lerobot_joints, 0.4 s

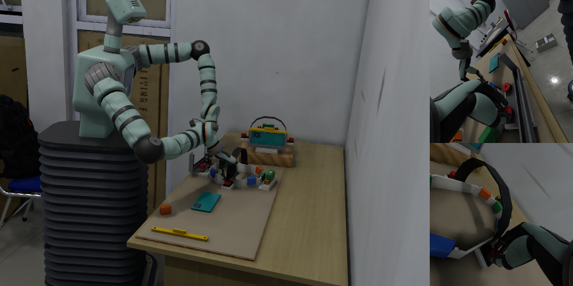R joints 43 43 -50 106 48 -88 88, 512 -156 54, 0 0 -100, 100 1 0, 11, tips 12 27 105, 18 51 105, 3 51 105. L joints 109 32 -134 100 71 9 22, 432 24 62, 0 -2 -100, -14 99 -2, 10, tips 10 -27 104, 18 -51 105, 3 -48 104. Torso joints 239. Base. Camera 430 -1715 685, 2 95 -30, 100 0 6
{"right_j1.pos": 42.8, "right_j2.pos": 43.4, "right_j3.pos": -49.7, "right_j4.pos": 106.3, "right_j5.pos": 47.9, "right_j6.pos": -88.2, "right_j7.pos": 87.9, "right_grip.pos": 14, "right_thumb_x.pos": 12.5, "right_thumb_y.pos": 27.4, "right_thumb_z.pos": 104.8, "right_index_x.pos": 17.6, "right_index_y.pos": 51.3, "right_index_z.pos": 105.2, "right_middle_x.pos": 3.3, "right_middle_y.pos": 51.4, "right_middle_z.pos": 105.1, "left_j1.pos": 109.0, "left_j2.pos": 32.0, "left_j3.pos": -134.3, "left_j4.pos": 100.2, "left_j5.pos": 70.7, "left_j6.pos": 8.7, "left_j7.pos": 21.8, "left_grip.pos": 12, "left_thumb_x.pos": 10.0, "left_thumb_y.pos": -27.1, "left_thumb_z.pos": 104.3, "left_index_x.pos": 17.9, "left_index_y.pos": -51.4, "left_index_z.pos": 105.1, "left_middle_x.pos": 3.5, "left_middle_y.pos": -47.7, "left_middle_z.pos": 103.8, "t1.pos": 239.1, "forward.pos": 0.0, "left.pos": 0.0, "turn_left.pos": 0.0}

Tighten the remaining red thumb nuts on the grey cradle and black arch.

{"right_j1.pos": 41.5, "right_j2.pos": 37.3, "right_j3.pos": -47.7, "right_j4.pos": 103.6, "right_j5.pos": 46.1, "right_j6.pos": -100.7, "right_j7.pos": 102.9, "right_grip.pos": 15, "right_thumb_x.pos": 12.6, "right_thumb_y.pos": 27.5, "right_thumb_z.pos": 104.8, "right_index_x.pos": 17.4, "right_index_y.pos": 51.8, "right_index_z.pos": 105.0, "right_middle_x.pos": 3.2, "right_middle_y.pos": 52.0, "right_middle_z.pos": 104.9, "left_j1.pos": 114.4, "left_j2.pos": 22.4, "left_j3.pos": -145.5, "left_j4.pos": 90.0, "left_j5.pos": 35.5, "left_j6.pos": 33.3, "left_j7.pos": 36.1, "left_grip.pos": 18, "left_thumb_x.pos": 14.0, "left_thumb_y.pos": -27.1, "left_thumb_z.pos": 105.3, "left_index_x.pos": 17.9, "left_index_y.pos": -52.1, "left_index_z.pos": 105.4, "left_middle_x.pos": 3.7, "left_middle_y.pos": -58.1, "left_middle_z.pos": 108.1, "t1.pos": 238.0, "forward.pos": -0.1, "left.pos": 0.1, "turn_left.pos": 0.0}
